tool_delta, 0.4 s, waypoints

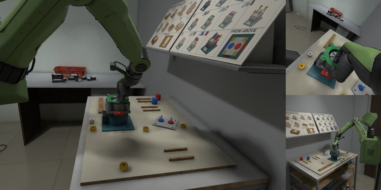R -79 253 672, -14 99 -4, -28 0 96, 3, tips 18 33 107, 18 58 109, 6 45 63, -10 43 56. Base. Camera 1193, 2 30 95, 100 -7 0

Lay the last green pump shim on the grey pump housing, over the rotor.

R499500502500500501497t502511493i502490494m500500500r500500500 B500500500
